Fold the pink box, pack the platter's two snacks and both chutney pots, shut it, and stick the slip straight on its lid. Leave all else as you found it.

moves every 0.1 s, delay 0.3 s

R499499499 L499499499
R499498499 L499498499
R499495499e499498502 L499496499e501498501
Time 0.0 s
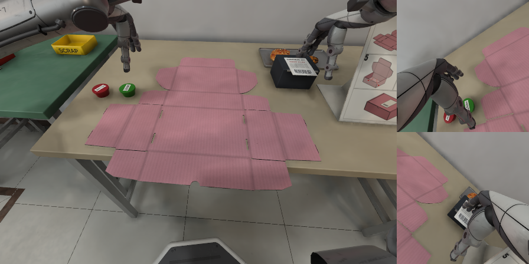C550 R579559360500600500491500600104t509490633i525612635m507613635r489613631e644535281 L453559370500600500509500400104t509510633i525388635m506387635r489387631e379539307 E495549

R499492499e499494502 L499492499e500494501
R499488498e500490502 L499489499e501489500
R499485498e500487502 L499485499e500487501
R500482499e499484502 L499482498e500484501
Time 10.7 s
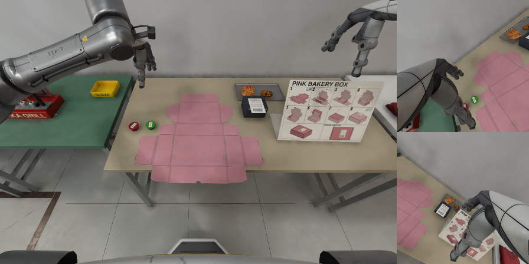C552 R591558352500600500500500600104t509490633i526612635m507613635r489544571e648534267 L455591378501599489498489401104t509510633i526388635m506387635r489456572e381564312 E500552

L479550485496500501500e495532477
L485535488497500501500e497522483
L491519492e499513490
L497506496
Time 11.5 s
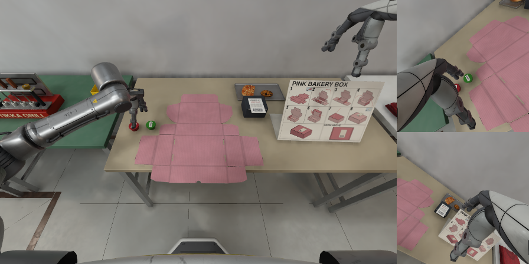C552 R591558352500600500501500600104t509490633i526612635m507613635r489544571e648534267 L439632370500597478498478403104t509510633i526388635m506387635r489456572e375591295 E500552

hold
L499498498
hold
L499499498
hold
L499499499
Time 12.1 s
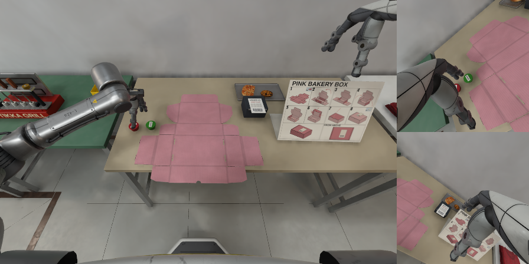C552 R591558352500600500501500600104t509490633i526612635m507613635r489544571e648534267 L439631370499597478498478403104t509510633i526388635m506387635r489456572e375591295 E500552

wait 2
R497500499500501502500
R494500500500503506500
R490501501500505510500
R487501502499506513500e499504504
R483501504498508517500e499503504
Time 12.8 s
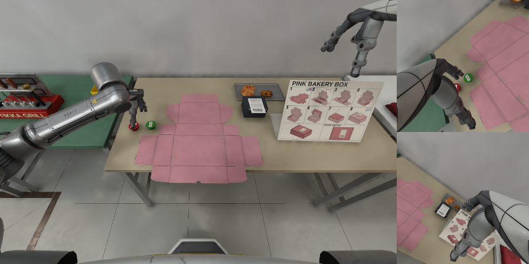C552 R590558353498600500502500600104t509490633i526612635m507613635r489544571e648534267 L438631370499597478498478403104t509510633i526388635m506387635r489456572e374591295 E500552

R480499505498511522500e500504502
R477498506496514526500e500508504
R476497507494516530500e500509504
R475495508492518534500e500509503
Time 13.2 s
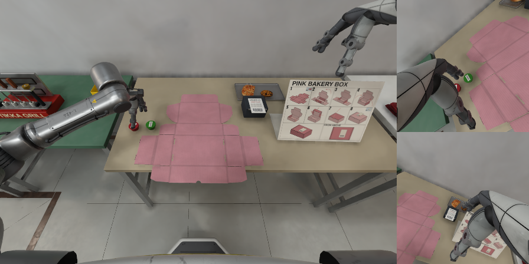C552 R583559354476597499512504599104t509490633i526612635m507613635r489544571e648535267 L438631370499597478498478403104t509510633i526388635m506387635r489456572e374591295 E500552

R473492509490520538500e500510503
R472489510487521542500e500514504
R471486511482522547500e500517505
R471485512476522552500e499520507
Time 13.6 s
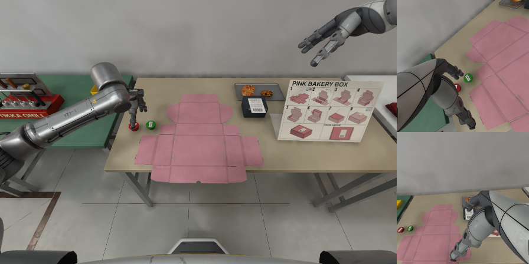C552 R571556358434575502530524592104t509490633i526612635m507613635r489544571e648538268 L438631370499597478498478403104t509510633i526388635m506387635r489456572e374591295 E500552

R470484512469522559500e498525508
R471486511462521564500e497534510
R476491510457518566500e496539509
R482499511453516565500e494544508
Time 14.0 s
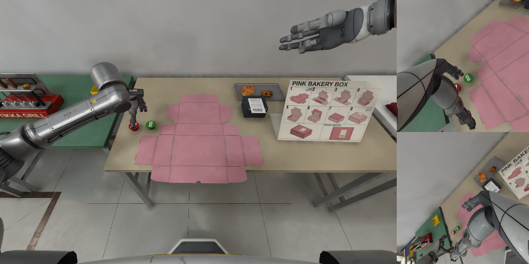C552 R557548365403515516522571567104t509490633i526612635m507613635r489544571e649544269 L438631370499597478498478403104t509510633i526388635m506387635r489456572e374591295 E500552

R490510517449516563500e492546508
R497524523445516561500e488547510
R500542529440518559500e485546512
R499558531436520556500e483539515
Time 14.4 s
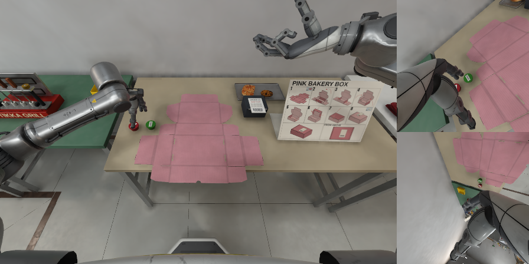C552 R549543372432452556450586512104t509490633i526612635m507613635r489544571e647558272 L438631370499597478498478403104t509510633i526388635m506387635r489456572e374591295 E500552

R494571527435522551500e480534519
R489578519436523544500e478528522
R485576507439523537500e478521523
R486571497444525531500e479515523
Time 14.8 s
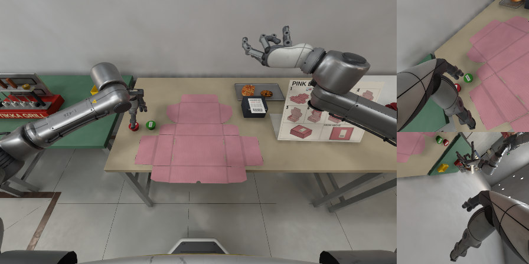C552 R552565388487492599401510487104t509490633i526612635m507613635r489544571e642576277 L438631370499597478498478403104t509510633i526388635m506387635r489456572e374591295 E500552

R491564489449527525500e482511520
R498554484454529519500e484508517
R505546481459530515500e487505514
R511537480465530510500e490503511
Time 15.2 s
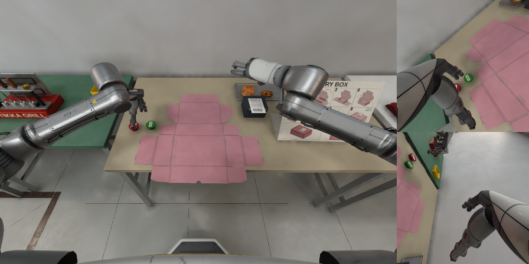C552 R548601389503570571414465537104t509490633i526612635m507613635r489544571e633586285 L439631370499597478498478403104t509510633i526388635m506387635r489456572e375591295 E500552

R517530481471530507500
R519523482475529504500
R520518483479527502500
R519513485483524501500
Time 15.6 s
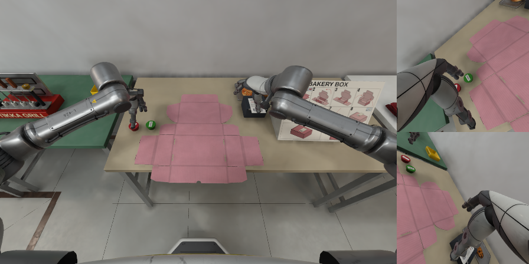C552 R551621380504598519448486584104t509490633i526612635m507613635r489544571e628589290 L439631370499597478498478403104t509510633i526388635m506387635r489456572e375591295 E500552

R517510487487520500500
R514506489490516499500
R511504491492513498500
R507502494495509498500
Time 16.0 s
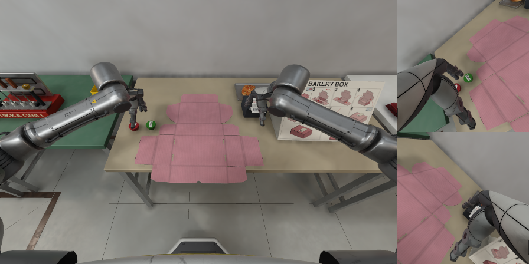C552 R559629371501599488484512598104t509490633i526612635m507613635r489544571e627591291 L439631370499597478498478403104t509510633i526388635m506387635r489456572e375591295 E500552

R503501496497504499500
R501499498499501500500
hold
hold
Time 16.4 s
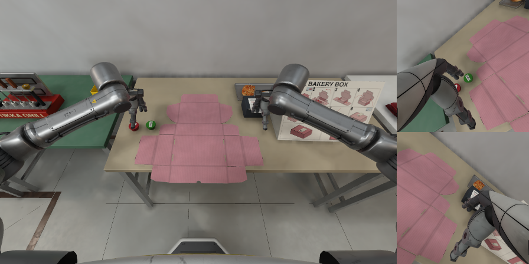C552 R563632368500597478502522597104t509490633i526612635m507613635r489544571e626591292 L439631370499597478498478403104t509510633i526388635m506387635r489456572e375591295 E500552

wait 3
R500499498
hold
hold
R500501499 L500502499
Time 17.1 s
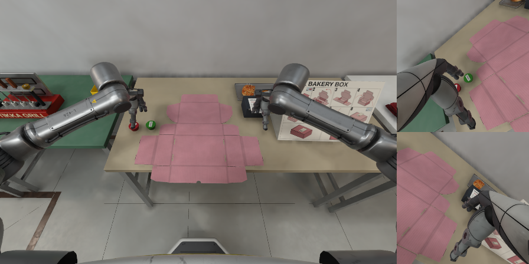C552 R563631368499597477502523597104t509490633i526612635m507613635r489544571e626591292 L439631370499597478498478403104t509510633i526388635m506387635r489456572e375591295 E500552

R498516501 L502517501
R496533503 L504533503
R495542505 L505541504
R495543505 L506542505
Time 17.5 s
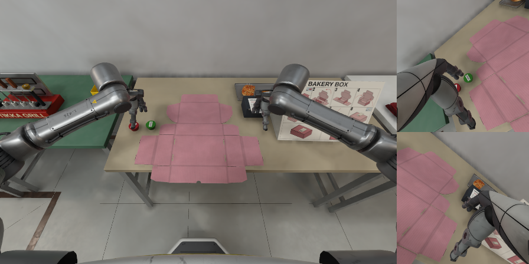C552 R563632368499597477502523597104t509490633i526612635m507613635r489544571e626591292 L439632370499598478498478403104t509510633i526388635m506387635r489456572e375591295 E500552

R495542503 L505542504
R496541502 L504542502
R497542500 L502542500
R498539499 L501540498
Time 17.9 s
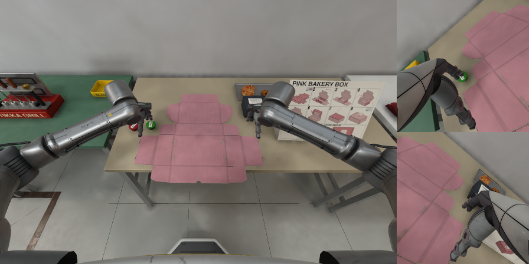C552 R561650370499597477502523597104t509490633i526612635m507613635r489544571e622599290 L441650372499597477498477403104t509510633i526388635m506387635r489456572e379599293 E500552

R499525498 L501524498e506508498
L500508498
R501499499
hold
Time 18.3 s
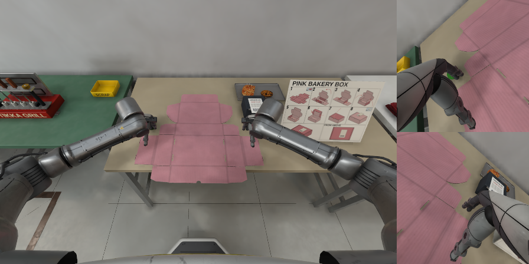C552 R560668370499597477502523597104t509490633i526612635m507613635r489544571e617607288 L442668373499597477498477403104t509510633i526388635m506387635r489456572e384607291 E500552

hold
hold
L501499500
hold
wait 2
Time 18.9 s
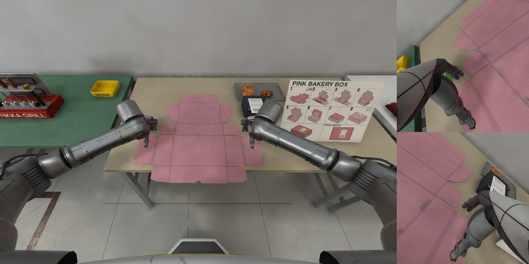C552 R560668371499597477502523597104t509490633i526612635m507613635r489544571e616608287 L442668373499597478498478403104t509510633i526388635m506387635r489456572e384607291 E500552

R498513500 L500513499500499500500
R495525501 L500525498
R494522498e491508501 L502522496
R494511493 L504511493
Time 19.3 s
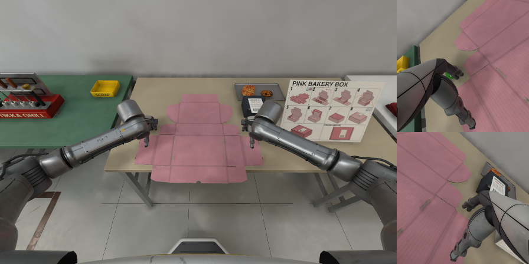C552 R560669371499597477502523597104t509490633i526612635m507613635r489544571e616608287 L442669373499598478498478403104t509510633i526388635m506387635r489456572e384607291 E500552

R496503486501499500500 L504504485
R498503479 L502502477
R499502477m501498501 L500502475m501502501
R499502476 L499502475m501503501
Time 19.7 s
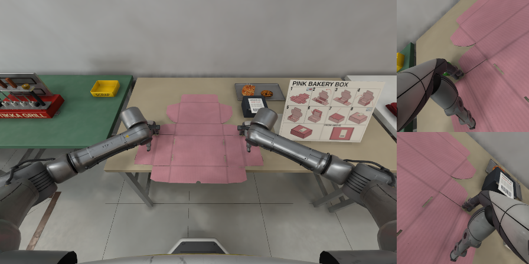C552 R558676369500598478502522598104t509490633i526612635m506614635r489544571e614611287 L443676371500598478499478402104t509510633i526387635m506386635r489456572e387611289 E500552

R499502476m501497501 L499502475498499500500
R500502476m501496501 L500502475m500504501
R500502476 L500502475m500504501
R500502477m500495501 L500502476
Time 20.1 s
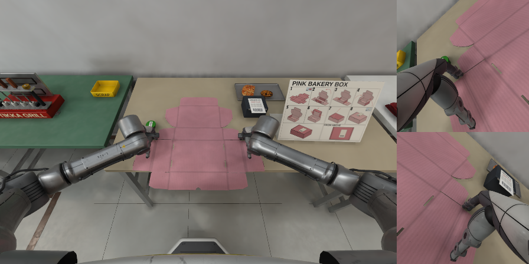C552 R557676361500598479501521598104t509490633i525613635m507615635r489544571e617613281 L443676362499598479499479402104t509510633i525387635m507385635r489456572e383613283 E500552

R500502485 L500502484i501501500m500504501
hold
Rm499496501
R500502498 Lm500504501
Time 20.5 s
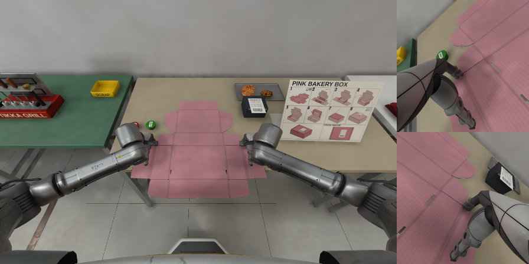C552 R557676353500598480501520598104t509490633i526613635m508614635r489544571e620614275 L443676353499598479500479402104t509510633i526387635m507386635r489456572e380615277 E500552

R499498497t500501500i501499500m499496501 L501500497i500501501
R499482495499499500500 L504488497499504499500e496492506
R497465494502499501500t500503501i500498501 L510477498501508499500i500501500m499502501e494487510
R493467489507499501500 L516481499503512500500i500499500m500499500
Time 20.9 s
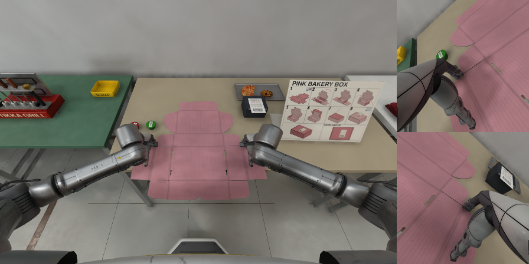C552 R557676352500598479501521598104t509490633i525612635m507612635r489544571e620614274 L443676353499598479500479402104t509510633i526388635m507388635r489456572e380615276 E500552

R488481482511498502500t501504500i499497500 L520492499504515501500m500497500
R487490479513498502500t500503501i500498501e504508478 L523498499504517500500m500497499
R487492479513498502500t500512502i500495501m500495500r500500498 L524500500504518500500
R487492479513498502500t500501500i500499500m500498500r500499500 L523501500504518500500
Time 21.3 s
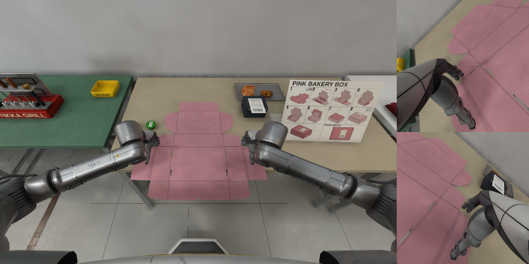C552 R555665349499599486499514599101t509492634i526610636m507609636r489544571e623612273 L448670352497598482486482403104t509510633i526388635m507390636r489456572e378612278 E500552

R486493478514498503500t500501499i500497499m500496499 L522500500505517500500
R486493478514498503500t500500498i500499499m500496499r500500501 L522499499505517499500
R486493477514498502500t501503499i500497500 L523500499505517499500
R486494477514498502500t500502499i500495500m500495500 L523500499504517500500
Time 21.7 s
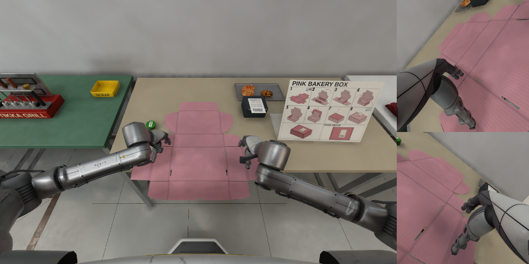C552 R549662341496600506496494600091t510499635i525606636m507606636r489543571e624616262 L458671353492599489461487409104t509510633i526387635m507387635r489456572e380611282 E500552

R487495477514498503500t500502500m500495501e495510469 L522500500504518500500
R487495477514498503500t501504500i500496500m500495501 L522500500505518500500
R487496477514498502500i500496500m500495500 L522500499505517500500
R487497477514498502500t501503500i500496500m500496500 L522500499505517499500
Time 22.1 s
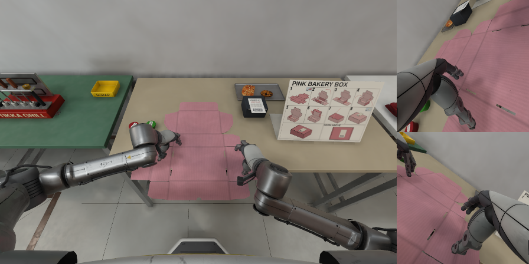C552 R544659334493597523494476597085t510501634i525603636m506601635r489544571e622623248 L467671353491600498441493419104t509510633i526387635m507387635r489456572e383611286 E500552

R487497477514498503500t501503500i500496500m500495500 L522500499505517499500
R486497477514498503500t501504500i500496500e492505468 L521500499504517500500
R487499477514498502500i500496500m500496500 L521499500504517500500
R487501477514498502500t501504500i500496500m500496500 L522500500504517500500
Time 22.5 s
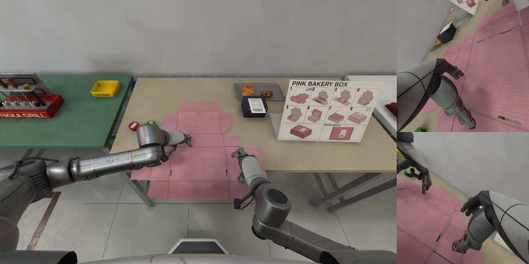C552 R538656324489589545493454589075t511505634i525596636m506595636r489544571e619626233 L478671354492599509420499440104t509510633i526387635m507387635r489456572e386609291 E500552

R486503477513498503500t501504500i500496500m500495500 L522500500505518500500
R486505478513497503500t501504500i500496500m500496500 L522499500505518499500
R486507479514497502500t501504500i500496500m500495500 L521501499504516499500
R486509480514498502500t501504500i500495500m500496500 L516506500503513500500
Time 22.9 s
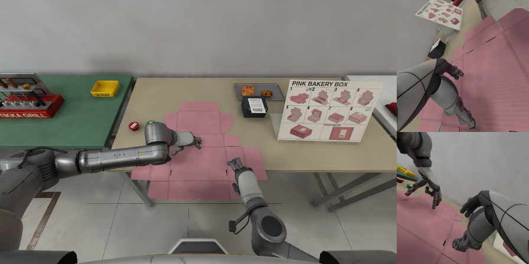C552 R532655316485577562493437577065t512509634i525592636m506590636r489544571e616628220 L488671355494598517407501463104t509510633i526387635m507387635r489456572e389606298 E500552

R485512480514498502500t501504500i500495500m500495500 L511511499502510500500
R485513481513497502500t501504500i500495500m500496500 L505515499
R485515481513497502500t501505500i500495500m500496500 L502517499
R485517482514497503500i500495500m500496500 L500519499
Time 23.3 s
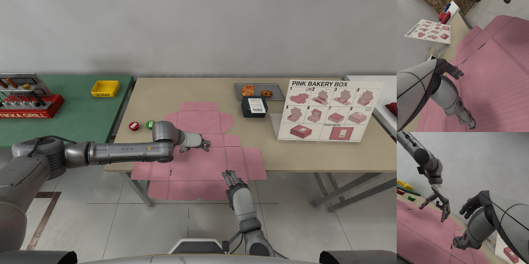C552 R526658308481563576493422562055t513514634i525586636m506584636r489544571e613629214 L496673355499597524401503485104t509510633i526387635m507387635r489456572e394602305 E500552

R484518483514498503500t501505500i500495500m500495500 L499518499
R484519484513498502500i500494500 L498512499
R485521485513498501500t501505500i500494500m501496500
R485521487513498502500i500495500m501496500 L498512499
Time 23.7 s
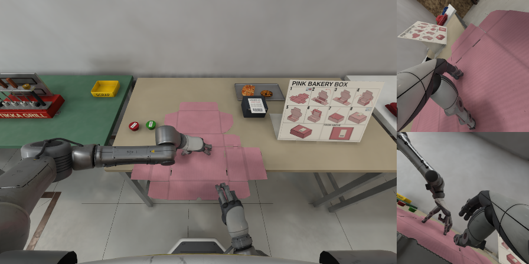C552 R519664300476545586494411545044t513519634i525580636m506579636r489544571e609632217 L497680355501597524401504487104t509511633i525387635m507387635r489456572e397605305 E500552

R484522489512498502500t501504500i500496500m500496500
R481530497509498501500t501504501 Lt500498501
R481535508506499501500 Lt500497501i502500500
R487523518503500500500t501504500
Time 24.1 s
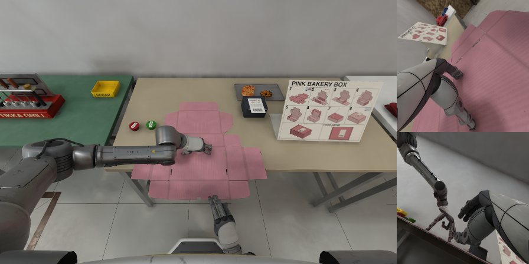C552 R513672295473525593496403525033t514524634i525573636m507573636r489544571e600638222 L497680356501597524401504488104t509512632i524388635m507387635r489456572e398605306 E500552

R494506524t500505499i500497499m500497499r500500499
R498498526t500502500i501500500m500500499r500499500 Lt500497501i503501500
R499493524t500501500r500499500
R500479516498500500500i500501500m500501500r500500501
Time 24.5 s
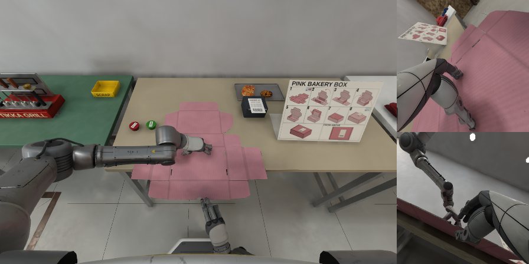C552 R506683299471516594496401516027t515528635i525571636m507572636r489544571e585644230 L498680356501597524401504488104t509511633i525387635m507387635r489456572e398605306 E500552

R501465510497500500500 Lt501496501
R501460513497500499500 Li503503501
R501462522497500499500t501506499e518493503
R500471532498500500500t502509498e510496510
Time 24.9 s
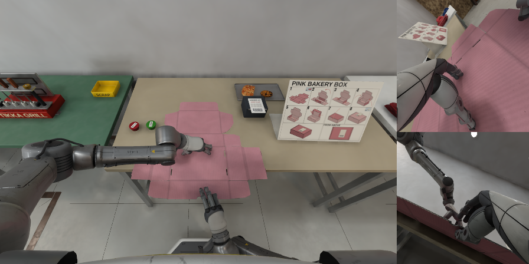C552 R506677307471519594496402519028t515527635i526571635m507571635r489543572e587644235 L498680356501597524401504488104t509511633i525387634m507387635r489456572e398605305 E500552

R500480539498500500500t502511498e504498518 Lt501494502i503504501
R500492543498500500500t502512498e499499524 Li503505501
R500501543498500500500t502513498e494500526 Li503507502
R500509536498500499500t502510498 Lt501494502i503510503
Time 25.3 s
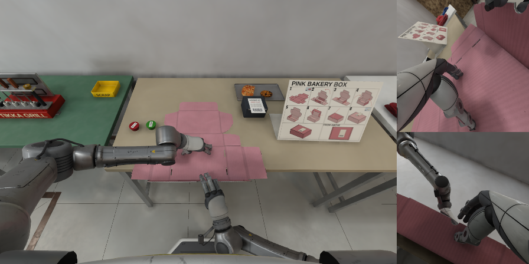C552 R505664317472524593495403524032t514523635i525571635m507571635r489543572e594641236 L497680356501597525401504487104t509512632i525387634m507387635r489456572e398605306 E500552

R500511523t501505499 Lt501493502i503512504
R501500496501500500500t500500501 Li503513504
R502487472502500501500t499497501i500502500m500502500
R505488465t499494501 Lt501492502
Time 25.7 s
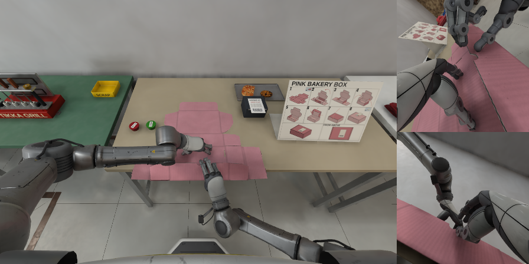C552 R506665333472528592494404527019t516536632i525571635m507571635r489543572e593641245 L498680356501597524401504487104t509512632i525387634m507387635r489456572e398605305 E500552

R510494470498501500500t499492501 Lt501491502
R514498482495501500500t498490501i500503500m500503500 Lt501491503
R517499493493501500500i500501500m500501500 Lt501490503
R518499498492501500500t498490501i500504500m500504500 Lt501489503
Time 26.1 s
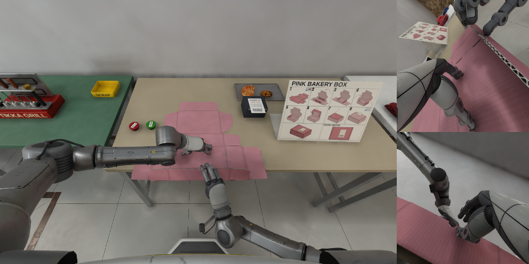C552 R507662322472527592495404527023t516534633i525573635m507573635r489543572e596640240 L498680356501597525401504487104t508513632i525388635m507387635r489456572e398606305 E500552

R518499499491501500500t499494500i500502500m500502500
R518499499491502500500t499492500i500505500m500505500 Lt502489503
R519499499492502500500t499497500i500502500m500502500
R518499499492501500500t499496500i500505500m500505500 Lt502488503i503511502
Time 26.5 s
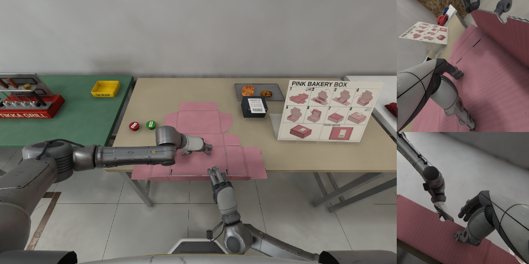C552 R514662319473537589495407538036t514523634i525575635m507576635r489543572e603637233 L498680356501597525401504487104t508512632i525388635m507387635r489456572e398606305 E500552

R518499499492501500500t500501500i500503500m500503500e512492486
R518500499492502500500t500499500i500506500m500506500e511492485 Lt502487503
R518500500491502500500t500501500i500502500m500502500
R518501501491501500500t500497500i500505500m500504500 Li502514504
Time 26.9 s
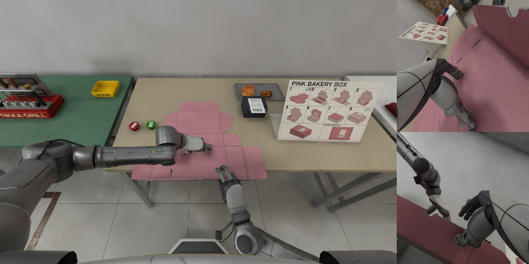C552 R522662318475549583496413550046t513518634i526580635m507580635r489543572e609634228 L497680356501597525401504487104t508512632i526388635m507387635r489456572e398606305 E500552

R518502501492501500500t500499500i500501500m500501500 Lt502488503i502516504
R518502502492502500500t499496500i500504500m500504500 Lt501489503
R518503504491502500500t500499500i500501500m500501500 Lt501490502i502515503
R517504505491501500500t499496500i500504500m500504500 Lt501491502
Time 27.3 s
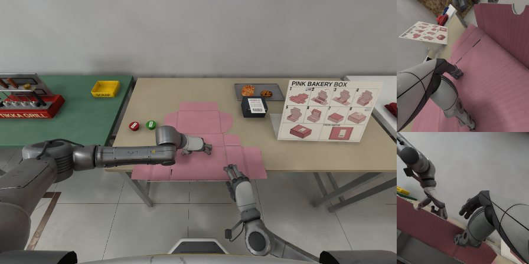C552 R530663318476559577497421561051t513517634i526585635m507585635r489543572e614630223 L497680356501597525401504487104t509512632i526387635m507387635r489456572e398605305 E500552

R517505506492501500500t500499500i500501500m500501500 Lt501491502
R517506507492502499500t499496500i500504500m500504500 Lt501491502
R517507508491502499500t500499500i500501500m500501500 Lt501491502
R517507508491501500500t499496499i500504500m500504500 Li502515503
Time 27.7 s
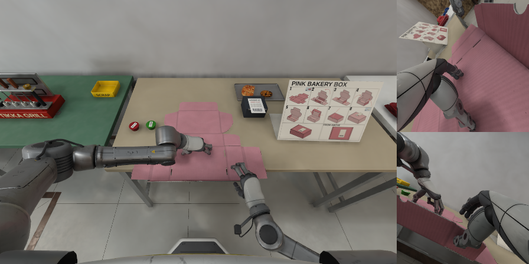C552 R538665320477569569498429571057t513514634i526588635m507588635r489543572e619626221 L498680356501597524401505487104t508513632i526388635m507387635r489456572e398606305 E500552

R516507507492501500500t499493499i500507500m500507500 Lt501492502i502515504
R510504505t498490500i500510500m500510500
Li502514503
hold
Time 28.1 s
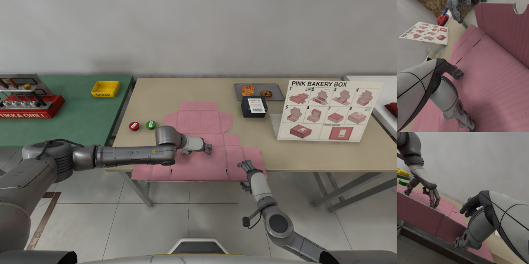C552 R546668322478578559500439579063t512511634i526591635m507591635r489543572e622623221 L497680356501597524401505487104t508513632i526388635m507387635r489456572e398605305 E500552

R499500499t500499500
R500500502499501500500
R502498518496503501500e497504514
R502494535494506501500e494509528 Li502515503
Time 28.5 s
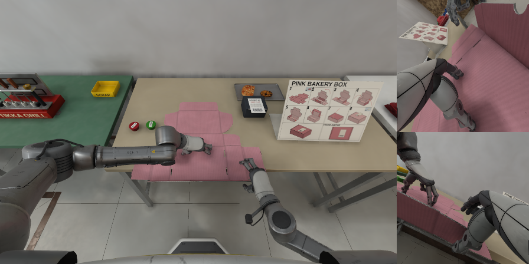C552 R547669323479579558500441581081t511502634i526600635m507599635r489543572e623622221 L497680356501597524401505487104t508513632i526388635m507387635r489456572e398605305 E500552

R495490541492509502500e487514536
R485489539490512504500e478519541
R475490532489513504500 Lt501493502i502515504
R467494523488512503500
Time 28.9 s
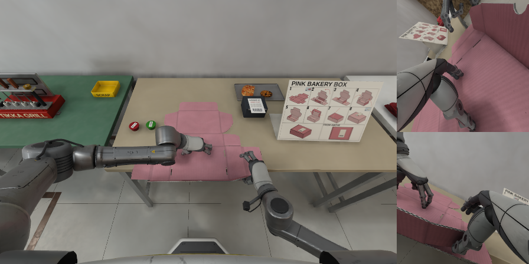C552 R548668333481582554506446584083t510501634i526600635m507600635r489543572e622624227 L497680356501597525401505487104t508513632i525388635m507387635r489456572e397605305 E500552

R462498512488512501500t500503500 Li502514503
R461503502488512499500e446524524
R463507490488512498500e448520516
R469510483488511497500t500501500 Lt501492502
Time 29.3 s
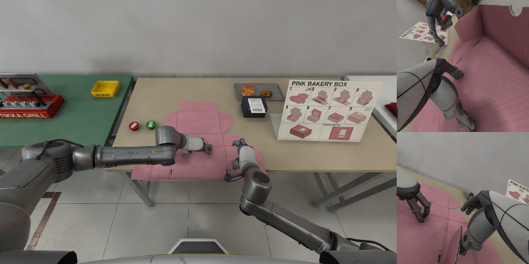C552 R537665345484589542524462589083t510501634i526600635m507600635r489543572e609633243 L498680356501597524401505487104t508514632i525389635m507387635r489456572e398605305 E500552

R477512479489509497500
R486510481492507498500
R500498497499501500500t500499500
R513486515507495501500t500498500 L497510498
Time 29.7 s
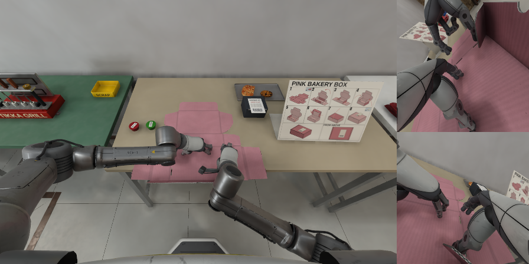C552 R524669340492596528538477590080t511504634i526600635m507600635r489543572e589642250 L498680356502597524401505487104t508513632i525389635m507387635r489456572e398606305 E500552

R522480519511491502500e538487505 L498499498499496501500
R528479513511490502500t500498500e546484499 L499488497498492500500
R531479503511490503500e549480489 L501487496498487499500t500497501i501513503e499511490
R532480497510491504500t500498500i500501500m500501500e548478483 L503491495498484498500t500502500i499496500e504518485
